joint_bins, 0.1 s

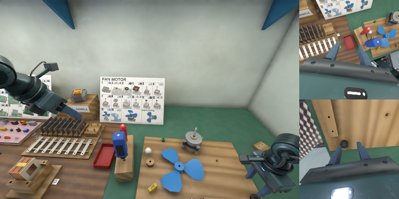R joints 81 79 -104 117 -103 71 -55, 352 -365 80, 0 -1 -100, 99 10 -1, 47. L joints 127 78 -115 121 96 -67 13, 446 288 312, 44 -26 -86, -50 -86 0, 56. Torso joints 434. Base. Camera 118 4 582, 84 4 -54, 5 -100 0

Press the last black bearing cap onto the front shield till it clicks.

124 129 126 126 125 122 127 109 128 128 128 128 128 128 128 130 128 128 128 128
